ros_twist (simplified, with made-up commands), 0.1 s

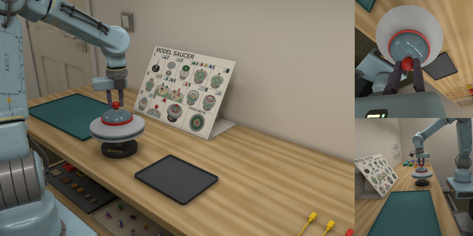R 454 133 173, 0 0 -100, 89 -46 0, 24. Base. Camera -133 -666 552, 67 62 -41, 68 -74 0

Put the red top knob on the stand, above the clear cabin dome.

twist: {linear: {x: -0.015, y: -0.016, z: -0.001}, angular: {x: 0.01, y: 0.00, z: -1.65}}
gripper: {position: 0.000}
cmd_vel: {linear: {x: 0.000, y: 0.000}, angular: {z: 0.00}}
